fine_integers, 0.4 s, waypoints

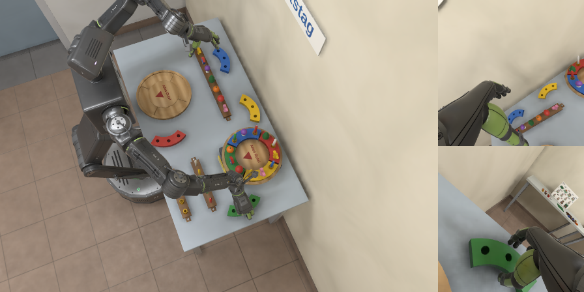R 436 -641 27, 0 -2 -100, 10 -99 2, 61, tips 15 9 125, 24 85 125, 6 85 125, -10 40 66, -22 39 60. L 469 -43 479, 0 0 -100, -100 0 0, 96, tips 15 12 123, 21 -106 124, 4 -106 125, -13 -107 122, -28 -104 102. Base. Camera 189 -892 1712, 14 33 -93, 93 -37 1
43620,-64059,2684,31206,1548,4,6144,1503,860,12454,2379,8493,12550,596,8516,12491,-1014,4022,6614,-2152,3922,5960,46917,-4322,47861,22220,-22198,-48,9600,1506,1197,12309,2109,-10566,12423,400,-10620,12530,-1253,-10688,12155,-2814,-10438,10221,0,0,0

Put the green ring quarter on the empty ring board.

43558,-64121,2358,31200,1538,4,6141,1514,874,12448,2377,8511,12550,594,8521,12487,-1016,4020,6617,-2122,3926,5970,46898,-4304,47869,22219,-22197,-57,9600,1506,1197,12309,2109,-10566,12423,400,-10620,12529,-1253,-10688,12155,-2814,-10438,10221,2,-1,0
